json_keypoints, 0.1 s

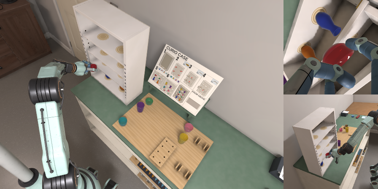R 588 324 204, 73 -20 -65, 63 -17 76, 51, tips 0 28 103, 32 18 147, -32 16 147. Base. Camera 6 -301 1071, 54 21 -82, 45 -89 7
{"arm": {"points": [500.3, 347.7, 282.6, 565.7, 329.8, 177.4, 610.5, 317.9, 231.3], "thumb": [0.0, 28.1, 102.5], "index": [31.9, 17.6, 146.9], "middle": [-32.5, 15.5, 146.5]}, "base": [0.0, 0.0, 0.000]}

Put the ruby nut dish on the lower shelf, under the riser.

{"arm": {"points": [522.3, 341.8, 273.8, 596.7, 321.0, 177.7, 630.2, 312.3, 221.9], "thumb": [0.0, 28.0, 101.7], "index": [19.2, 15.2, 143.9], "middle": [-20.3, 13.4, 144.6]}, "base": [0.0, -0.1, 0.000]}
